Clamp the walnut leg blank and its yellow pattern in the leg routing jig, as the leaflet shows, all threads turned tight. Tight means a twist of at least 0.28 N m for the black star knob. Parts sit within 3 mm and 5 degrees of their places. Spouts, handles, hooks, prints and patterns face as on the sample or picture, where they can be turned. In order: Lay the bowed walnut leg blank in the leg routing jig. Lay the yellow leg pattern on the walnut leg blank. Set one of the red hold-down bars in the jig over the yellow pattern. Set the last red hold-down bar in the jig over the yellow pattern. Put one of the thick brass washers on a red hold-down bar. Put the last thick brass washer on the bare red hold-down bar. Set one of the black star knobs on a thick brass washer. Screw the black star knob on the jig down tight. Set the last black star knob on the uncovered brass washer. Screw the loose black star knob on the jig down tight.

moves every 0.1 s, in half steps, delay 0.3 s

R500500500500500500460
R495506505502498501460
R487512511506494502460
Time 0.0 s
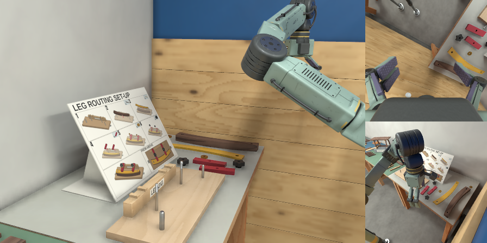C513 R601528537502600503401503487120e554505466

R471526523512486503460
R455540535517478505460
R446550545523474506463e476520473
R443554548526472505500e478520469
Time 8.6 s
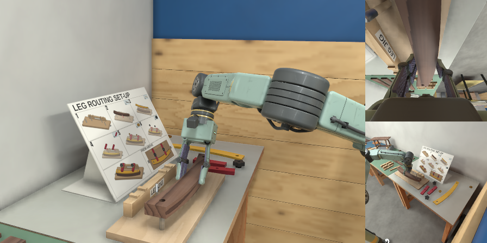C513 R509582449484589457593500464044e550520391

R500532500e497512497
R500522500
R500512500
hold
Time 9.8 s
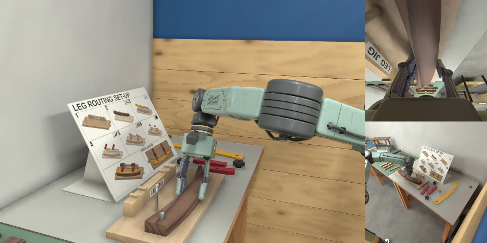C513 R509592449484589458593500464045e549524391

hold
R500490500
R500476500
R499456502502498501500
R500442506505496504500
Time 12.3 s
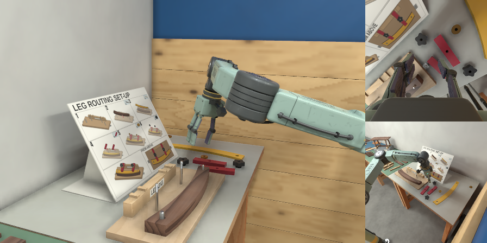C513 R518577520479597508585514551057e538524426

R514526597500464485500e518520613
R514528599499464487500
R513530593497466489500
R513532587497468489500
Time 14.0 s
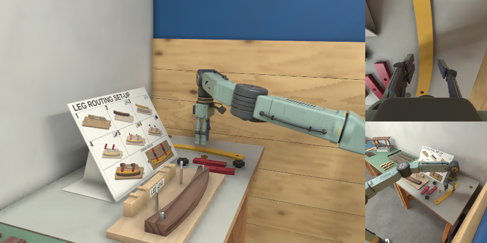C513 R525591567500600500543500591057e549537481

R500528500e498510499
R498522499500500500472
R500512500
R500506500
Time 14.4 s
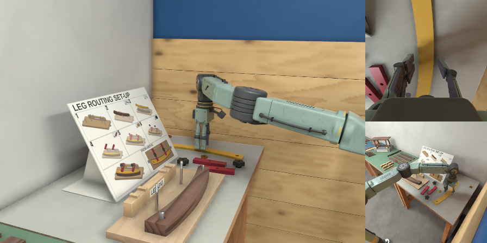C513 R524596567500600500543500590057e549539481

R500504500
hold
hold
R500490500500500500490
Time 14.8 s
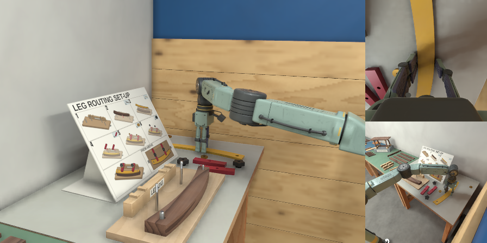C513 R524599567500600500543500590040e549540480

R501478498500502500490
R504462487500506500500
R507452469500512500500
R512452441500522500500e469468433
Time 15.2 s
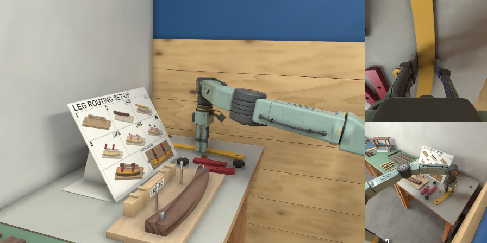C513 R524598567500600500543500590038e549540480

R514460419501530498500e461470408
R515468402501534498500e461476394
R510474397499536498500e469484396
R507478394499536498500e476486400
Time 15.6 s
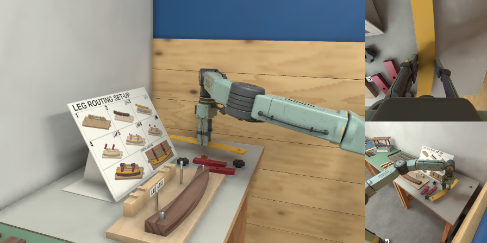C513 R526588558499600500554500584038e545535472

R503480393498536499500
R499480394498536499500
R497484391499538498500e494496401
R495486393499538498500e501498399
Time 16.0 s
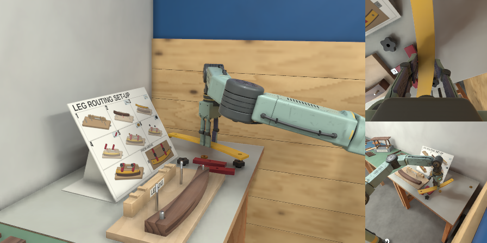C513 R528583537499600501574500568038e538531449

R491486390498538499500e506504396
R490488393498536499500e512504406
R486490392498538499500e517510403
R484492392499538498500e522512405
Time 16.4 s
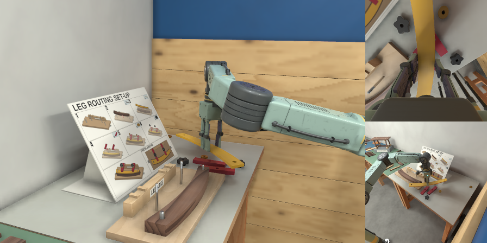C513 R528580514499600501589500545038e537530426

R482492393499536498500e528512408
R478494392498536499500e535498410
R476494394498538499500e544486410
R471496394498538499500e546492417
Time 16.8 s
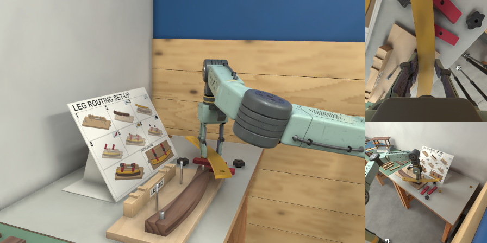C513 R525578491500600501598500519038e540532405

R468500398500536500500e543508427
R461502402500536500500e542502437
R455506409498534499500e542488447
R456512426498530501500e529498464
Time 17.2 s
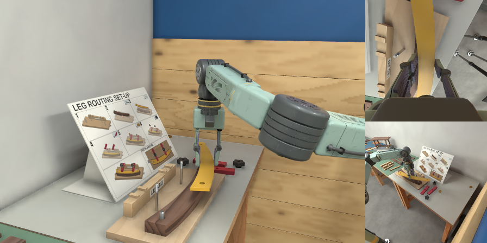C513 R520577468500600500600500491038e549531387

R461518446499524502500e514514479
R475520470500514500500e505516489
R489516489
hold
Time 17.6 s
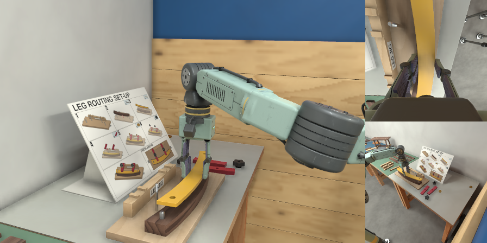C513 R511579450500600500595500468038e557532375

R499502502499500502500
hold
hold
R500498500
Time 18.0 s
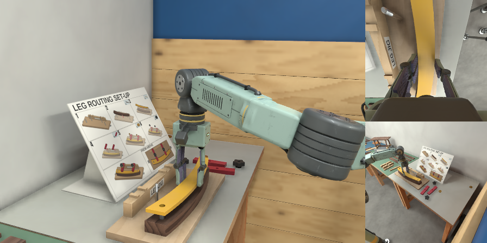C513 R508582448500600500593500464038e558534374

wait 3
R500502500
R501506498
R501508498
R500508500
R500514500
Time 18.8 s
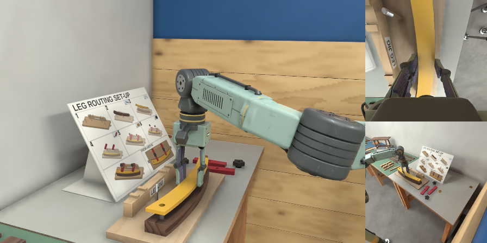C513 R508582448500600500593500464038e558534374

R500520500
R500518500
R500512500
R500506500
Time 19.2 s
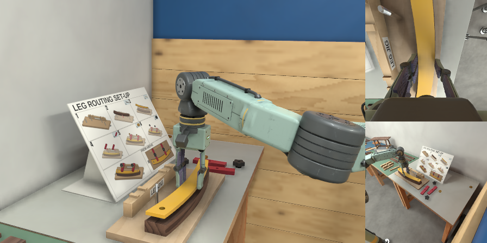C513 R508584448500600500593500464038e558536373

hold
hold
R500500500500500500513
hold
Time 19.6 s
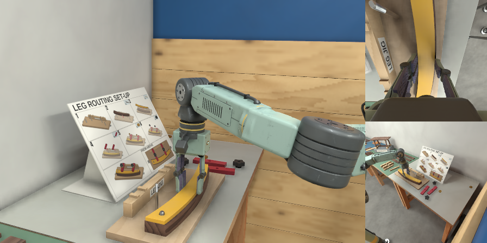C513 R508587448500600500593500464038e558537373

hold
hold
hold
hold
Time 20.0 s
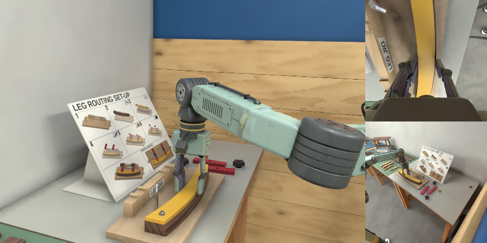C513 R508587448500600500593500464046e558537373

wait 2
R502492501
R501480502
R502462507501494502500e503474503
R506452516505486505495
R510456532507478510500
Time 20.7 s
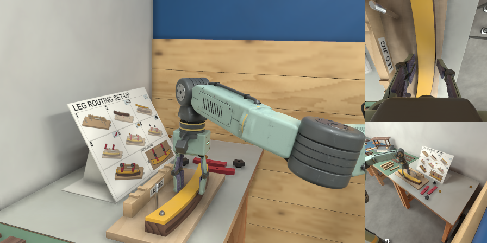C513 R508587448500600500593500464052e558537373

R512468545511472513500
R514478556512468516500
R519484559513468514500e495484511
R520490564515468514500e494482513
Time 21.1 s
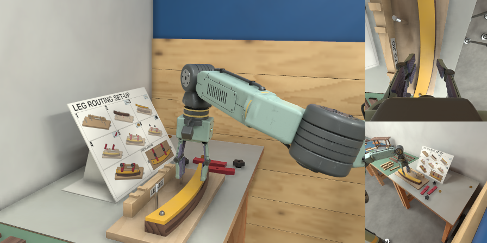C513 R510578451495600503596505473048e559532374

R520494564515468513500
R520498564516468511500
R518500563518468511500
R518502563518468511500e485490523
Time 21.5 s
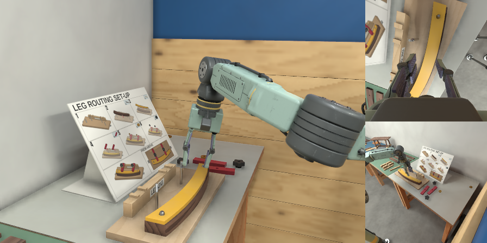C513 R513574464483598509598518498046e558529376

R521504566518468509500e483484531
R522506569517468505500
R522506569516466502500
R522508569516466500500
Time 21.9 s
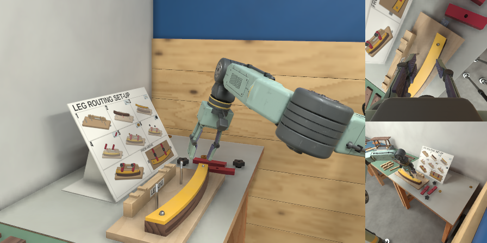C513 R517574477471595515594525523046e554527381

R522510569516466500500
R522512569515466498500e472492563
R524514571514466494500e473488574
R523516573513464491500
